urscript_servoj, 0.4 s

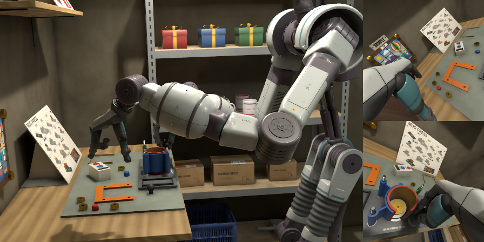R joints 24 12 -20 121 -13 -103 44, 594 -163 119, 0 -1 -100, 87 -49 0, 10, tips 21 41 153, 34 70 155, 9 72 155. L joints 56 40 -31 90 55 -73 -3, 795 287 219, 0 0 -100, -89 46 0, 81, tips 22 12 152, 22 -125 154, 8 -54 93. Torso joints 546. Base. Camera 656 1652 623, -7 -97 -22, -100 8 -3
servoj([0.4148, 0.2064, -0.3523, 2.1107, -0.2348, -1.8027, 0.7707]) # right
rq_move(234) # right
set_thumb([0.021, 0.041, 0.153]) # right
set_index([0.034, 0.070, 0.155]) # right
set_middle([0.009, 0.072, 0.155]) # right
servoj([0.9710, 0.6995, -0.5361, 1.5628, 0.9664, -1.2825, -0.0590]) # left
rq_move(81) # left
set_thumb([0.022, 0.012, 0.152]) # left
set_index([0.022, -0.125, 0.154]) # left
set_middle([0.008, -0.054, 0.093]) # left
set_torso([0.546])
set_base([0.000, 0.000, 0.0000])

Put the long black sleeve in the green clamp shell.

servoj([0.4346, 0.2019, -0.3490, 2.1286, -0.2321, -1.8378, 0.7567]) # right
rq_move(227) # right
set_thumb([0.022, 0.039, 0.154]) # right
set_index([0.034, 0.071, 0.155]) # right
set_middle([0.009, 0.073, 0.155]) # right
servoj([1.0420, 0.6018, -0.5993, 1.4797, 1.0901, -1.3057, -0.3254]) # left
rq_move(135) # left
set_thumb([0.022, -0.008, 0.153]) # left
set_index([0.022, -0.113, 0.155]) # left
set_middle([0.008, -0.054, 0.092]) # left
set_base([0.000, 0.000, -0.0001])
